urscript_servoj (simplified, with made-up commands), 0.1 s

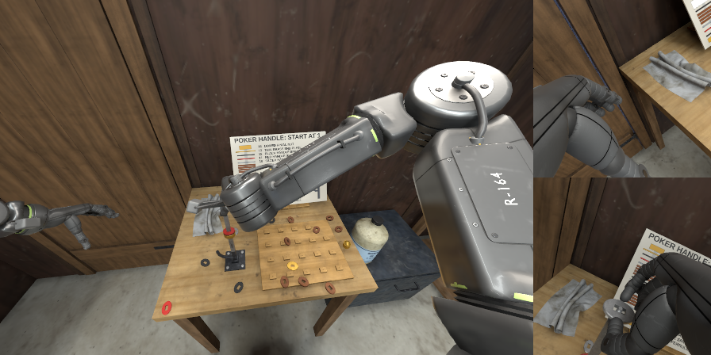R joints 121 22 -113 129 49 -70 132, 466 27 290, 25 32 -91, 97 -11 22, 12, tips 14 21 90, 15 54 92, 5 37 56, -9 35 50, -18 34 45. L joints 111 78 -121 94 118 -43 -6, 521 370 202, -9 -33 -94, -97 26 0, 81, tips 13 10 103, 18 -89 104, 3 -90 105, -11 -90 102, -24 -88 86. Torso joints 719. Base. Camera 138 -16 621, 76 -16 -62, -21 -98 0
right: servoj([2.1097, 0.3875, -1.9735, 2.2448, 0.8603, -1.2256, 2.3050])
right: rq_move(217)
right: set_thumb([0.014, 0.021, 0.090])
right: set_index([0.015, 0.054, 0.092])
right: set_middle([0.005, 0.037, 0.056])
right: set_ring([-0.009, 0.035, 0.050])
right: set_little([-0.018, 0.034, 0.045])
left: servoj([1.9416, 1.3583, -2.1149, 1.6335, 2.0509, -0.7572, -0.1067])
left: rq_move(0)
left: set_thumb([0.013, 0.010, 0.103])
left: set_index([0.018, -0.089, 0.104])
left: set_middle([0.003, -0.090, 0.105])
left: set_ring([-0.011, -0.090, 0.102])
left: set_little([-0.024, -0.088, 0.086])
set_torso([0.719])
set_base([0.000, 0.000, 0.0000])

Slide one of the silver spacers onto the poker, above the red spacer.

right: servoj([2.0666, 0.3744, -2.0019, 2.2489, 0.7938, -1.2344, 2.3443])
right: rq_move(226)
right: set_thumb([0.013, 0.021, 0.090])
right: set_index([0.015, 0.050, 0.090])
right: set_middle([0.005, 0.037, 0.055])
right: set_little([-0.017, 0.034, 0.045])
left: servoj([1.9407, 1.3584, -2.1150, 1.6330, 2.0518, -0.7565, -0.1078])
set_base([0.000, 0.000, 0.0003])
